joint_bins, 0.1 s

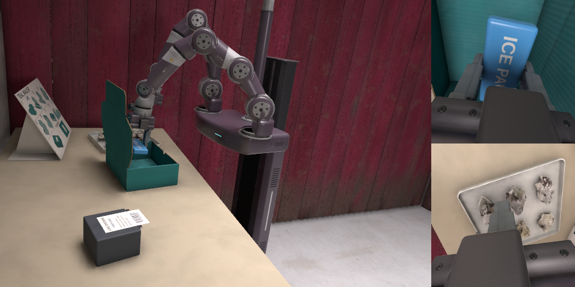R joints 20 0 23 132 17 14 -126, 337 -270 161, 21 0 -98, 98 0 21, 0. L joints -30 36 11 95 -6 32 123, 458 -25 118, 12 -1 -99, 99 -2 12, 55. Torso joints 676. Base. Camera 859 1165 551, -51 -80 -30, -86 50 11

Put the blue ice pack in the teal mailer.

128 128 128 128 128 128 128 0 128 128 128 128 128 127 128 127 128 128 128 128
